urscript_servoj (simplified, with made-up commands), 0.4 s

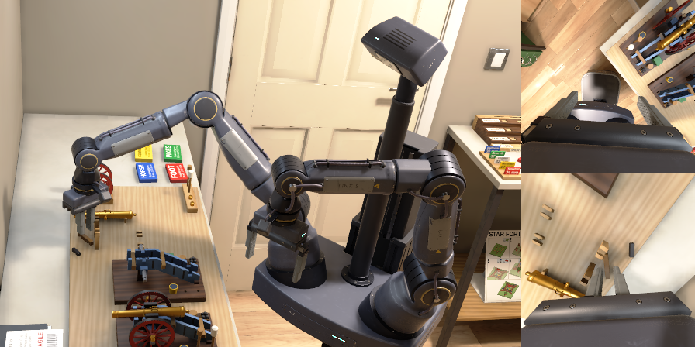R joints 70 31 30 71 -31 69 -119, 353 -633 53, 0 0 -100, 99 -15 0, 19. L joints -49 31 0 78 -13 86 51, 372 -65 251, 0 0 -100, 0 -100 0, 110. Torso joints 476. Base. Camera 1512 482 1208, -76 -41 -50, -54 83 14
right: servoj([1.2194, 0.5463, 0.5188, 1.2399, -0.5403, 1.1960, -2.0748])
right: rq_move(212)
left: servoj([-0.8510, 0.5372, -0.0072, 1.3638, -0.2260, 1.5089, 0.8891])
left: rq_move(0)
set_torso([0.476])
set_base([0.000, 0.000, 0.0000])

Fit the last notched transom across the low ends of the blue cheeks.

right: servoj([1.2169, 0.5482, 0.5149, 1.2474, -0.5460, 1.1859, -2.0694])
set_base([0.000, 0.000, -0.0001])
